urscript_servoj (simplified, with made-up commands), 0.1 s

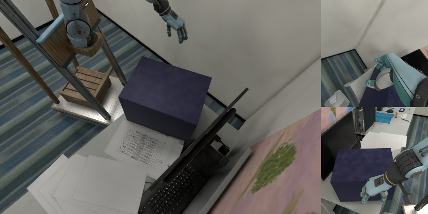R joints -37 9 -29 123 -7 13 16, 737 28 331, 0 0 -100, 100 0 0, 62, tips 20 18 126, 21 106 124, 3 86 127, -15 85 124, -32 85 110. Torso joints 629. Camera 878 -707 946, -13 45 -89, 95 30 2
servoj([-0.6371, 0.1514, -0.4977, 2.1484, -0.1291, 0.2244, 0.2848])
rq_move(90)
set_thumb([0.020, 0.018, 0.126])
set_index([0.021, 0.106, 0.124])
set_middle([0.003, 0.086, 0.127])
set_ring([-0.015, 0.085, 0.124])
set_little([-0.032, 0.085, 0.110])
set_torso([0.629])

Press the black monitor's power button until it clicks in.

rq_move(130)
set_thumb([0.020, 0.025, 0.124])
set_middle([0.003, 0.068, 0.123])
set_ring([-0.014, 0.066, 0.121])
set_little([-0.032, 0.067, 0.111])
